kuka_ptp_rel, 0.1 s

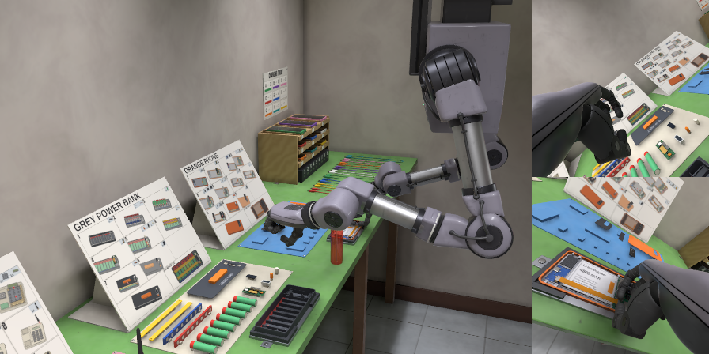R joints -36 12 109 -6 -38 35, 267 -342 12, 2 8 -100, 94 -33 -1, 0, tips 15 35 108, 22 56 109, 5 44 64, -12 42 58, -28 39 52. L joints -21 15 129 36 -42 -22, 428 230 203, 45 -21 -87, -79 36 -50, 10, tips 16 -29 108, 22 -64 110, 5 -43 74, -11 -40 66, -27 -37 59. Torso joints 682. Base. Camera 144 1484 758, 23 -93 -30, -97 -23 -2

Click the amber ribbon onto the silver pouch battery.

R: GRIP(3.6)
R: SET_ring({ring_x 0.0, ring_y -1.3, ring_z 1.7})
R: SET_little({little_x 0.1, little_y -0.3, little_z 1.6})
L: GRIP(10.6)
